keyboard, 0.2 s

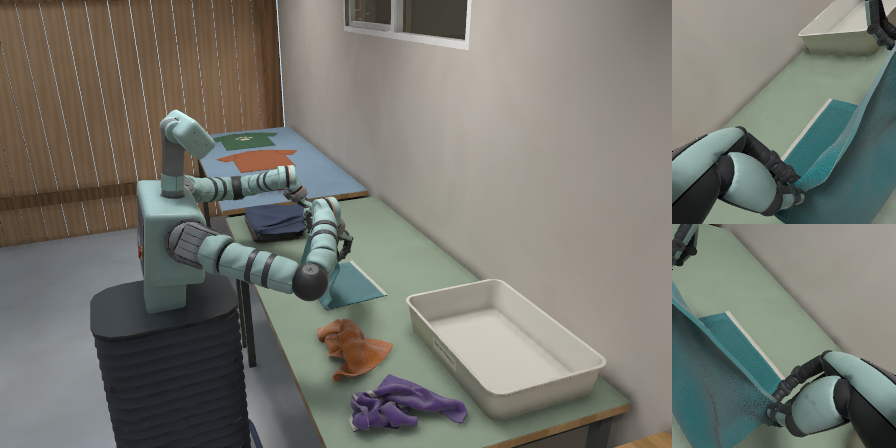R -12 756 1554, -21 97 7, 79 13 60, 0, tips 15 37 103, 18 50 104, 3 37 105. L -101 756 1767, -10 97 -20, -98 -13 -13, 1, tips 13 -30 105, 18 -42 105, 3 -44 105. Base. Camera 939, -1 38 92, 100 3 0

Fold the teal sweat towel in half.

R> d16 f17 w9 k1 q1 j1 L> d14 f17 w10 j2 x1
